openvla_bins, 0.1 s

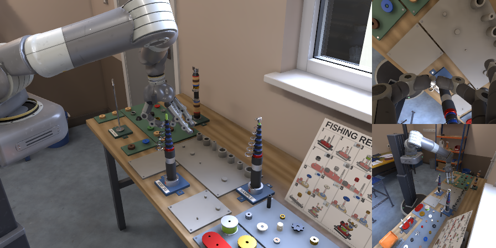R -82 8 1275, 11 88 46, 97 0 -23, 7, tips 0 -18 157, 30 100 175, 0 13 160, -30 103 173. Base. Camera 763, -4 -89 -46

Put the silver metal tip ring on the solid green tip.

129 117 114 128 143 135 0 128 128 128 128 128 128 128 128 128 128 128 128 128 128 128
